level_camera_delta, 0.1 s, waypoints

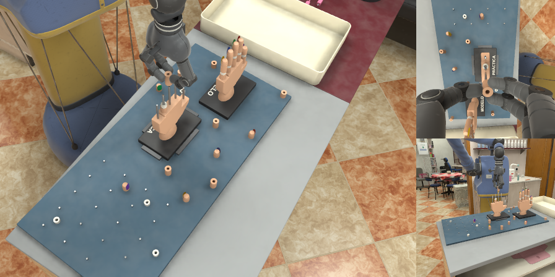R -48 838 678, -1 100 0, -78 -1 63, 6, tips 0 -16 158, 15 13 160, -15 13 160. Camera 1101, 5 85 52, 100 -6 0

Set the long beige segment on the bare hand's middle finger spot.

R501512498498501498494t500502499i500498499m500497499
